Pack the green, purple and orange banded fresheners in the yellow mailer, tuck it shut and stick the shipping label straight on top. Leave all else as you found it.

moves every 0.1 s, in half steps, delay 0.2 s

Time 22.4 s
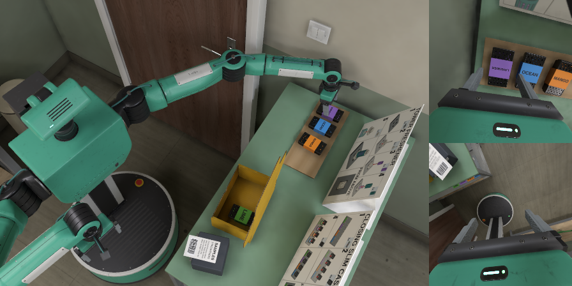C560 R403825344500600500432500427110e329786289 L605878504515598492450501413078e503822514

L500526497
L503542497
L504548495
L503538497
L500522497
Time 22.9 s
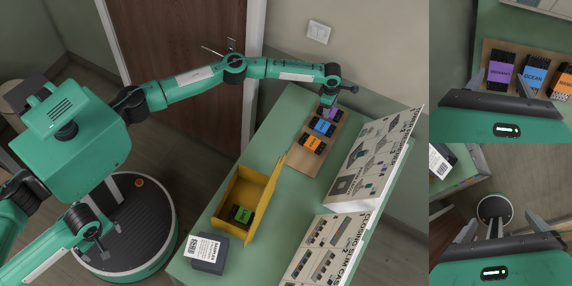C560 R403825343500600500432500427110e329786289 L606884503515599492450500413071e504824512

L498506499498500499500
hold
hold
L494496500500500500477
hold
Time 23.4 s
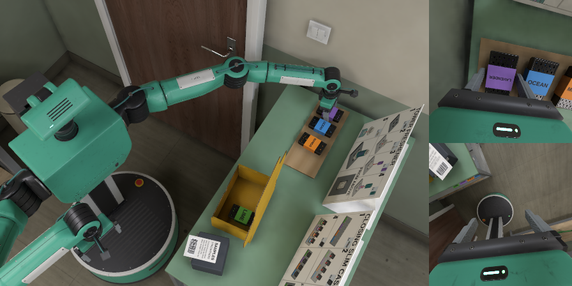C560 R403825344500600500432500427110e329786289 L606889503515598491450500413071e505827510

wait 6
L496496502
hold
hold
hold
L490474499
Re504502498 L480448501e489474528
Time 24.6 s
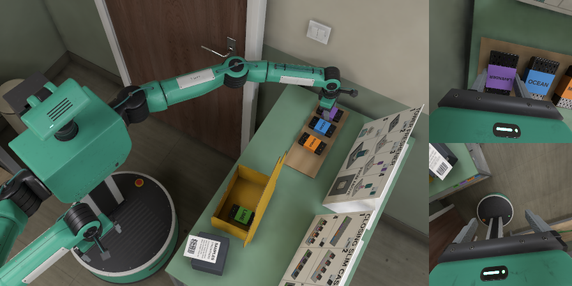C560 R403825344500600500432500427110e329786289 L606889503515598491450500413056e505827510

L461422506e472462560
L441408507500498500500
L430402508
L427406505499498502500
L424420487
